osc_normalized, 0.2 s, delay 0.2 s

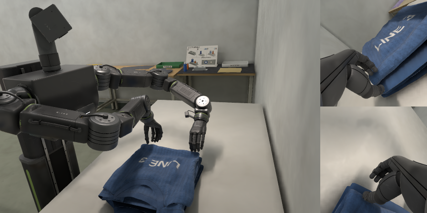R 293 244 83, 5 -29 -96, 8 95 -29, 30, tips 13 18 105, 17 61 105, 3 61 105, -10 61 102, -23 63 92. L 503 251 84, 5 -29 -96, -8 95 -29, 30, tips 13 -18 104, 18 -60 105, 4 -61 105, -11 -61 102, -23 -63 92. Base. Camera 793 -528 583, -46 82 -34, 88 46 -8

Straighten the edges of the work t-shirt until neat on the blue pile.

[0.001, 0.010, 0.110, 0.083, 0.011, 0.000, 0.25, 0.000, 0.000, 0.000, 0.000, 0.000, 0.000, 0.000, 0.000, 0.000, 0.000, 0.000, 0.000, 0.000, 0.000, 0.000, 0.000, 0.007, 0.108, 0.082, 0.011, -0.001, 0.24, 0.000, 0.000, 0.000, 0.000, 0.000, 0.000, 0.000, 0.000, 0.000, 0.000, 0.000, 0.000, 0.000, 0.000, 0.000, 0.000, 0.000, 0.000]
